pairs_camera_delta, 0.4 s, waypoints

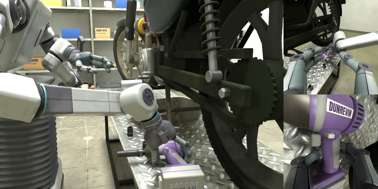R 105 207 667, 49 83 28, 83 -54 13, 35, tips 0 -25 145, 12 26 147, -12 27 147. L -144 -90 772, 75 39 -53, -64 28 -71, 44, tips 0 31 145, 12 -30 147, -12 -30 147. Camera 388, -1 -97 -23

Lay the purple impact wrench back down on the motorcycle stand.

R: position x=-2 y=+2 z=+1 rotation rx=+0.0 ry=+0.0 rz=+0.2 grip=+15 thumb thumb_x=+0 thumb_y=-9 thumb_z=+0 index index_x=+0 index_y=+10 index_z=-1 middle middle_x=+0 middle_y=+9 middle_z=-1 | L: position x=+0 y=+0 z=+0 grip=-1 thumb thumb_x=+0 thumb_y=+0 thumb_z=+0 index index_x=+0 index_y=+0 index_z=+0 middle middle_x=+0 middle_y=+0 middle_z=+0
